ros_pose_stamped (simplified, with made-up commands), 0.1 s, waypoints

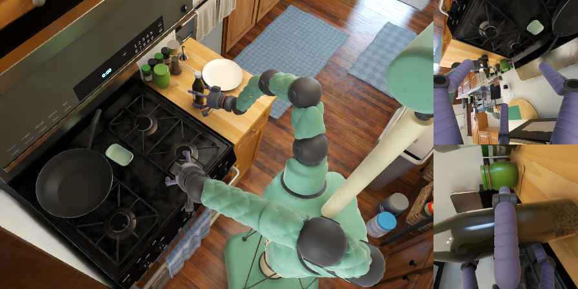R 382 -702 73, 81 -54 -22, -44 -30 -85, 92. L 464 -163 392, 18 -60 -78, 92 38 -8, 102. Camera 454 335 1485, -9 -47 -88, -99 13 3
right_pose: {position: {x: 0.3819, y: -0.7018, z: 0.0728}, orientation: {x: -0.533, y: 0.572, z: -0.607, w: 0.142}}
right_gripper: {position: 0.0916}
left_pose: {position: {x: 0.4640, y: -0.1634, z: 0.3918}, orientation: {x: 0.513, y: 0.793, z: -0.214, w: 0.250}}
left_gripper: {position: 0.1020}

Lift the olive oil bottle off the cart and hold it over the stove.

right_pose: {position: {x: 0.3818, y: -0.7018, z: 0.0908}, orientation: {x: -0.533, y: 0.572, z: -0.607, w: 0.140}}
right_gripper: {position: 0.0399}
left_pose: {position: {x: 0.4582, y: -0.1768, z: 0.3918}, orientation: {x: 0.623, y: 0.725, z: -0.160, w: 0.247}}
